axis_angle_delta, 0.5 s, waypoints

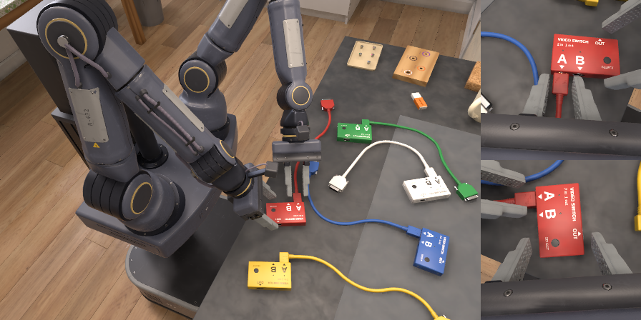R 355 -73 32, 46 18 -87, 38 -92 1, 71. L 395 -1 30, 27 -65 -71, -92 -38 0, 27. Camera 504 -470 767, -29 54 -79, 92 39 -8

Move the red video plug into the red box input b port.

right position: 0.1 0.0 -1.3; rotation: 0.38 0.72 -0.58 0.3; gripper: 6.6
left position: 0.1 -0.3 -1.3; rotation: -0.15 -0.98 -0.15 0.1
